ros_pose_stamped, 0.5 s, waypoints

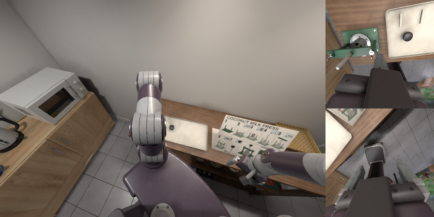R 321 -139 264, 0 0 -100, 0 -100 0, 94. L 277 439 173, 0 0 -100, 22 -98 0, 0. Base. Head 47 52. Camera -7 56 874, 42 45 -79, 73 -68 0
right_pose: {position: {x: 0.3212, y: -0.1392, z: 0.2643}, orientation: {x: 1.000, y: 0.000, z: -0.001, w: 0.001}}
right_gripper: {position: 0.0940}
left_pose: {position: {x: 0.2769, y: 0.4389, z: 0.1733}, orientation: {x: -0.994, y: -0.110, z: 0.000, w: 0.002}}
left_gripper: {position: 0.0000}
base: {forward: 0.0000, left: 0.0000, turn_left: 0.000}
head: {pan: 0.821, tilt: 0.909}

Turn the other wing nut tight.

right_pose: {position: {x: 0.3212, y: -0.1382, z: 0.2644}, orientation: {x: 1.000, y: 0.000, z: 0.000, w: 0.001}}
left_pose: {position: {x: 0.2769, y: 0.4394, z: 0.1552}, orientation: {x: -0.993, y: -0.115, z: 0.001, w: 0.000}}
